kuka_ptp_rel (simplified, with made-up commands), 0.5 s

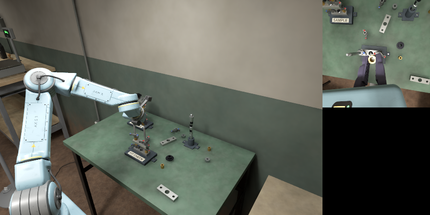R joints -56 49 -81 117 -69 -66 -66, 591 55 218, 56 16 -82, 26 -96 0, 15. Torso joints 492. Base. Camera -26 -592 767, 67 58 -47, 63 -77 -5

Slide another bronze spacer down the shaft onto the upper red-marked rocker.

PTP_REL {A1 0.65, A2 0.80, A3 1.31, A4 0.63, A5 1.76, A6 0.44, A7 -1.69}
GRIP(0.5)
